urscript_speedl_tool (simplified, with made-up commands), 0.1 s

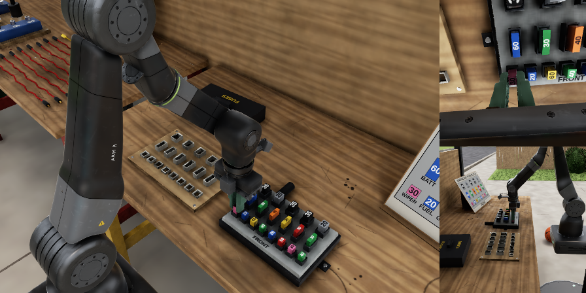R 38 725 642, 0 100 0, 71 0 -70, 11. Base. Camera 795, 0 64 77, 100 1 0

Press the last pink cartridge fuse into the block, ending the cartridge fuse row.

speedl(in_tool([0.000, -0.003, 0.034, 0.00, 0.04, 0.00]), a=5)
rq_move(255)
set_base([0.000, 0.000, 0.00])
